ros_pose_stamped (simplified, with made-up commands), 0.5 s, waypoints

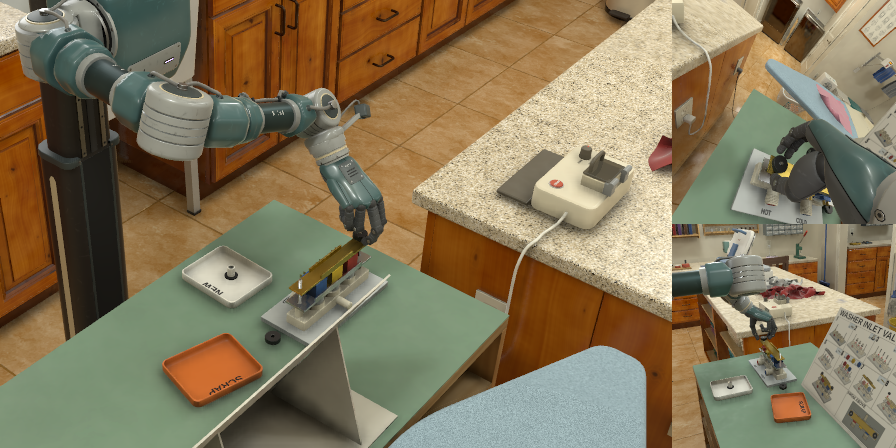R 539 71 964, 4 1 -100, 99 -17 4, 30, tips 15 24 124, 23 69 125, 6 69 125, -10 40 66, -22 39 60. Base. Camera 1312 -1154 2045, -45 67 -59, 81 59 5
pose: {position: {x: 0.5389, y: 0.0713, z: 0.9643}, orientation: {x: 0.764, y: 0.645, z: 0.017, w: 0.010}}
gripper: {position: 0.0297}
thumb: {thumb_x: 0.0154, thumb_y: 0.0243, thumb_z: 0.1242}
index: {index_x: 0.0233, index_y: 0.0687, index_z: 0.1249}
middle: {middle_x: 0.0059, middle_y: 0.0693, middle_z: 0.1253}
ring: {ring_x: -0.0099, ring_y: 0.0401, ring_z: 0.0658}
little: {little_x: -0.0216, little_y: 0.0387, little_z: 0.0597}
base: {forward: 0.0000, left: 0.0000, turn_left: 0.000}

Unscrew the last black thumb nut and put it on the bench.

pose: {position: {x: 0.5401, y: 0.0716, z: 0.9607}, orientation: {x: 0.995, y: 0.098, z: 0.002, w: 0.020}}
gripper: {position: 0.0208}
thumb: {thumb_x: 0.0154, thumb_y: 0.0283, thumb_z: 0.1242}
index: {index_x: 0.0233, index_y: 0.0617, index_z: 0.1249}
middle: {middle_x: 0.0059, middle_y: 0.0643, middle_z: 0.1253}
ring: {ring_x: -0.0099, ring_y: 0.0400, ring_z: 0.0658}
little: {little_x: -0.0212, little_y: 0.0387, little_z: 0.0588}
base: {forward: 0.0000, left: 0.0001, turn_left: 0.000}
